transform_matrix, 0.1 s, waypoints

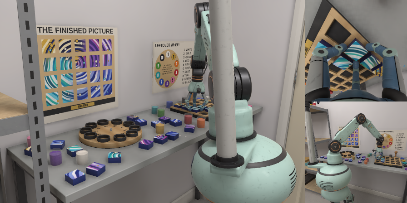R 276 -462 892, 0 1 -100, 100 0 0, 54, tips 0 -34 146, 30 17 146, -32 17 146. Base. Camera -272 890 1297, 50 -83 -25, -85 -52 2
matrix: -0.004 1.000 -0.005 0.276 1.000 0.004 0.008 -0.462 0.008 -0.005 -1.000 0.892; gripper: 0.054; thumb: 0.000 -0.034 0.146; index: 0.030 0.017 0.146; middle: -0.032 0.017 0.146
base: 0.000 0.000 0.000

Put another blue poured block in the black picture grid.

matrix: -0.004 1.000 -0.005 0.277 1.000 0.004 0.008 -0.458 0.008 -0.005 -1.000 0.913; gripper: 0.061; thumb: 0.000 -0.039 0.146; index: 0.034 0.020 0.146; middle: -0.034 0.019 0.146
base: 0.000 0.000 0.001
